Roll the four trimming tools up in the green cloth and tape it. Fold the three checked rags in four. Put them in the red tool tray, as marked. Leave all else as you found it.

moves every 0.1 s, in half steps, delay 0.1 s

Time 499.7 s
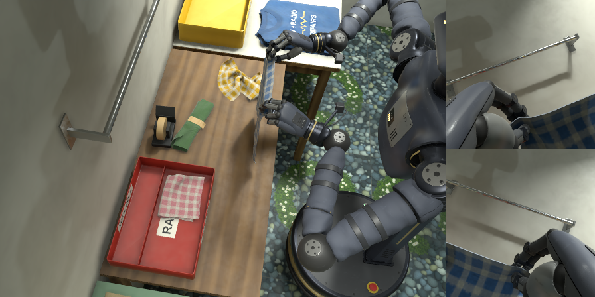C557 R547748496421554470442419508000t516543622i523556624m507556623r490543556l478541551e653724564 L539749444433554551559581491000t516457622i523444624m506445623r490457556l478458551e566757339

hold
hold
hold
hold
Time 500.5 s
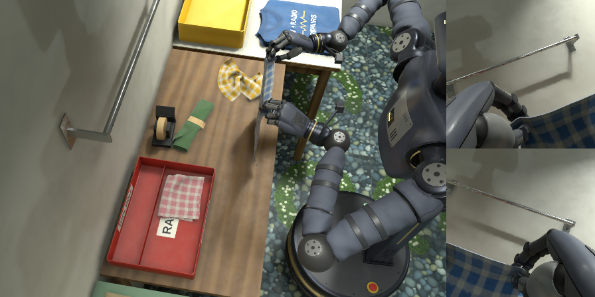C557 R547748496421553470442419508000t516543622i523556624m507556623r490543556l478541551e653724564 L539749444433554551559581491000t516457622i523444624m506445623r490457556l478458551e566757339

hold
hold
hold
R500504500500500498500 L500504500
R500512498 L500512500
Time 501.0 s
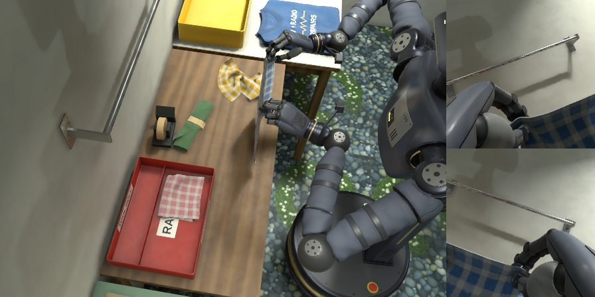C557 R547749496421554470442419508000t516543622i523556624m507556623r490543556l478541551e653724564 L540749444433554551558581491000t516457622i523444624m506445623r490457556l478458551e566757339

R500522498499500496500 L498522500501498496500
R498530498501502494500 L496530501501498494500
R490534502501502494500 L490534502
R482534502499500494500 L482534502499500496500e507506493
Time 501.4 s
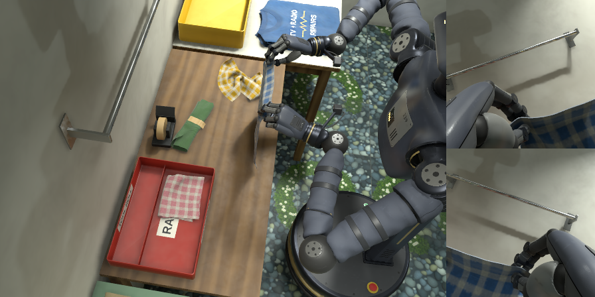C557 R546754495423556470439421508000t516543622i523556624m507556623r490543556l478541551e652726565 L539754444434556550561579492000t516457622i523444624m506445623r490457556l478458551e567760339

R470532502499500494500 L470532502499500494500e502498491
R462532504499500496500 L462530502499500494500e501496494
R460532504499500496500 L460530502499500496500e503500495
R462530504499500496500 L462532504499500496500e504504497
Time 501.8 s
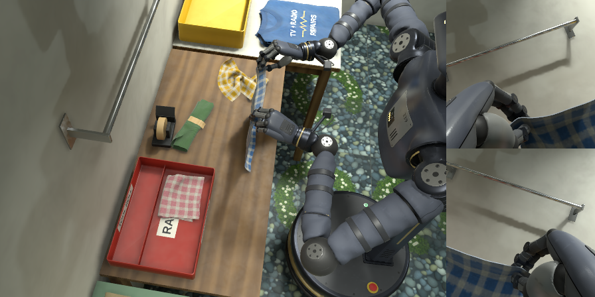C557 R539762496425559470436424509000t516543622i523556624m507556623r490543556l478541551e646736564 L531761444436559550564577492000t515457622i523444624m506445623r490457556l478458551e568760338

R466530503499500496500 L466532503499500496500e502504500
R468532505499500496500 L468532503501500496500e502504500
R468532505499500496500 L468532503501500496500
R466532503501500496500e474522493 L466532503499500496500
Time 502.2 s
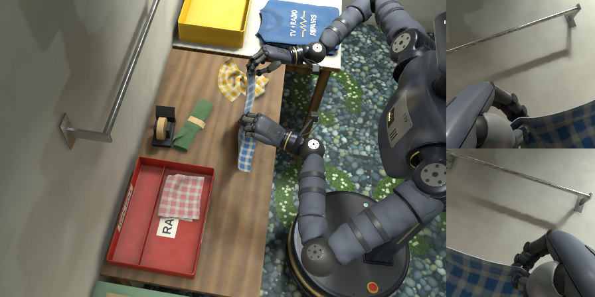C557 R532768497427561469434425510000t516543622i523556624m507556623r490543556l478541551e642741563 L525768445438560550566575492000t515457622i523444624m506445623r490457556l478458551e569761338

R466534503501500496500 L466532503499500496500
R466532503499500496500 L466532503499500496500
R468534505499500496500 L468532503499500496500
R468532505499500496500 L468532505499500496500
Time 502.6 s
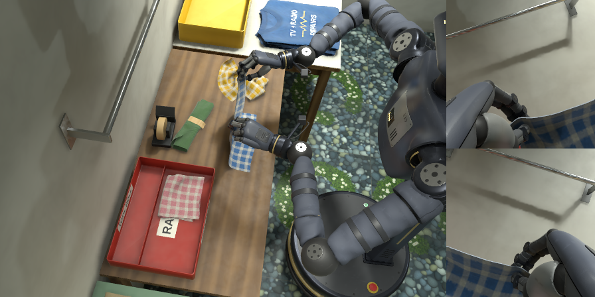C557 R524776498429563469432428509000t516543622i523556624m507556623r490543556l478541551e636748560 L517776446440563549568573491000t515457622i523444624m506445623r490457556l478458551e569763339

R468532505499500496500 L468532505499500496500e496500509
R468532503499500494500 L466532503499500496500
R468532503 L465532501499500496500
R468532505499502496500 L468534503499500494500
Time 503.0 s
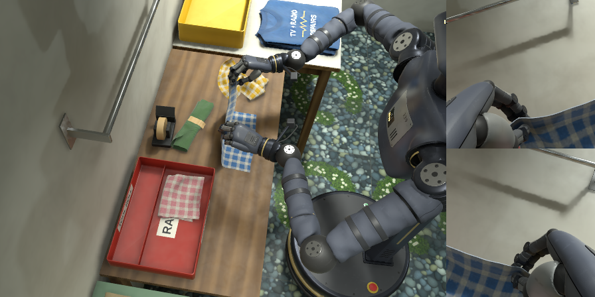C557 R517783499431565468429430510000t516543622i523556624m507556623r490543556l478541551e631753558 L510783447442565549570570491000t515457622i523444624m506445623r490457556l478458551e569763341

R468534505499502496500 L468532503
R468532503499500496500 L468532505501500496500
R470530502499500496500 L470530502499500496500
R476526503501500496500 L476524501499500496500e494500511
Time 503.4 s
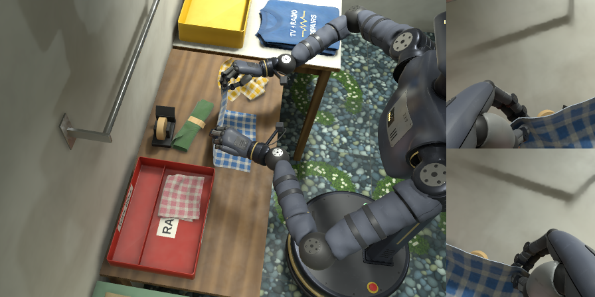C557 R511789499433567468427432510000t516543622i523556624m507556623r490543556l478541551e628757555 L504789447444567549572568491000t515457622i523444624m506445623r490457556l478458551e569765343

R484518501 L484518501e496498509
R490510502 L490510502
L496504501
hold
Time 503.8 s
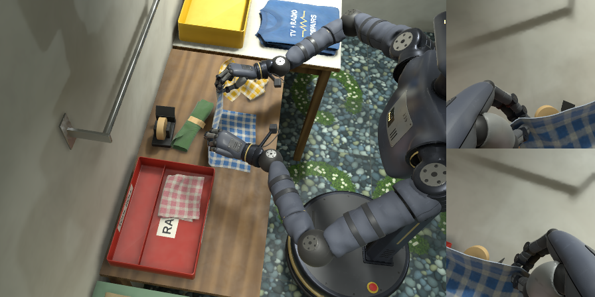C557 R508793500434568469426433510000t516543622i523556624m507556623r490543556l478541551e625760553 L500793448445567549573567490000t515457622i523444624m506445623r490457556l478458551e568765345

R500498500
hold
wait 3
R504502499 L504502499
R510506498 L510506498
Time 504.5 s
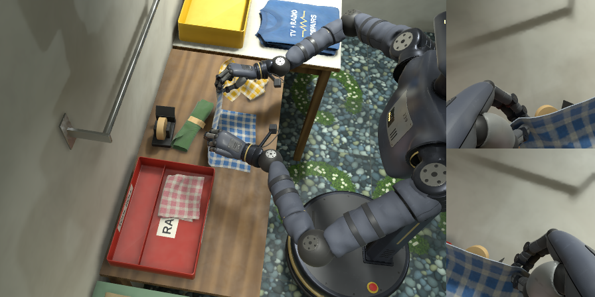C557 R508793500434568469426433510000t516543622i523556624m507556623r490543556l478541551e625760553 L500793448445567549573567490000t515457622i523444624m506445623r490457556l478458551e568765345

R518510496 L518512498
R524516497498498502500 L526516497500498502500
R530520496e525512501 L532522495
R533526493501498504500e527512501 L536524495500498502500
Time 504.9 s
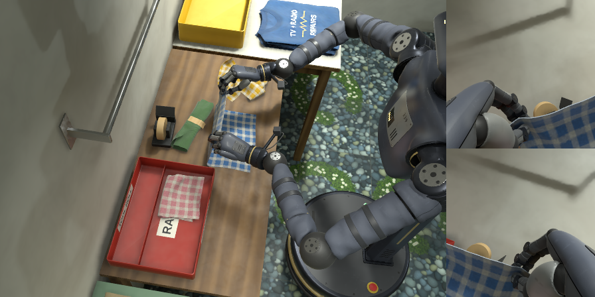C557 R512796499433567468427432510000t516543622i523556624m507556623r490543556l478541551e627762553 L504795447444567548573568491000t515457622i523444624m506445623r490457556l478458551e570767344

R534526495501498504500 L536528497500500502500
R534528495 L534530497501500504500
R532530495498500502500 L532530497e514518497
R530532496 L532532495498500502500
